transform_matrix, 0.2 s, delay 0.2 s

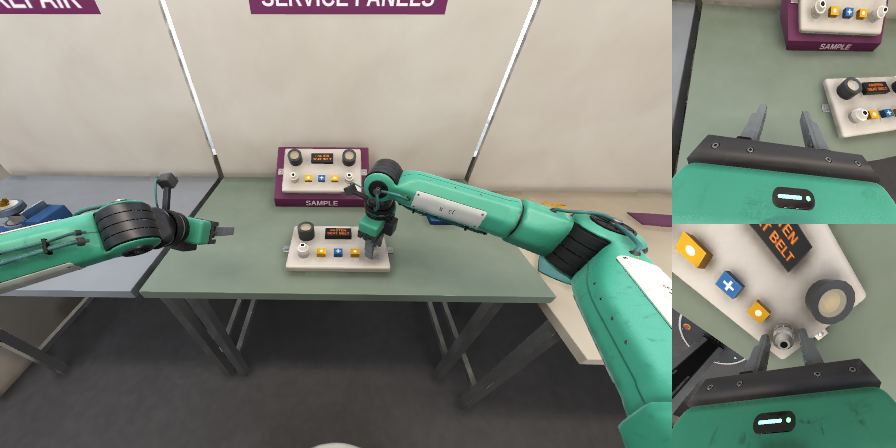R 592 -100 53, 2 -1 -100, 83 -56 2, 42. L 586 291 127, 73 -21 -65, -27 -96 0, 50. Base. Head 0 40. Camera 140 1 517, 76 0 -64, 0 -100 0
right matrix: 0.558 0.830 0.020 0.592 0.830 -0.558 -0.008 -0.100 0.005 0.020 -1.000 0.053; gripper: 0.042
left matrix: 0.623 -0.270 0.734 0.586 -0.171 -0.963 -0.209 0.291 0.763 0.004 -0.646 0.127; gripper: 0.050
base: 0.000 0.000 0.000
head: 0.001 0.697

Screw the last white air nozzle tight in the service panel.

right matrix: -0.299 0.954 0.016 0.593 0.954 0.299 -0.004 -0.100 -0.008 0.014 -1.000 0.053
head: -0.001 0.697
